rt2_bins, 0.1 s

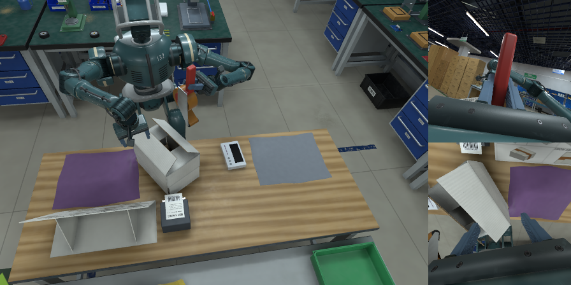R 530 -144 334, -17 5 -98, 8 -99 -6, 82. L 439 100 472, 37 -81 46, -93 -37 10, 22. Base. Camera 1231 -137 1167, -56 26 -79, 36 93 5

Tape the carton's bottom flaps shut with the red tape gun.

0 138 140 126 129 124 135 66 128 128 128 128 128 128 255 128 128 128
